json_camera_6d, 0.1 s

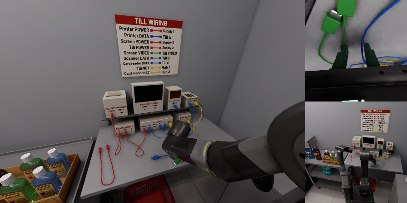R 164 262 595, 23 61 75, -89 -18 42, 33. Base. Head 60 24. Camera 1426, 0 -91 -41
{"arm": {"position": [0.164, 0.262, 0.595], "rotation": [-0.399, 0.767, -0.503, -0.887, -0.184, 0.423], "gripper": 0.033}, "base": [0.000, 0.000, 0.000], "head": [1.041, 0.419]}

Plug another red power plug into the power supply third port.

{"arm": {"position": [0.157, 0.239, 0.578], "rotation": [-0.395, 0.770, -0.501, -0.889, -0.185, 0.418], "gripper": 0.033}, "base": [0.000, 0.000, 0.000], "head": [1.038, 0.420]}
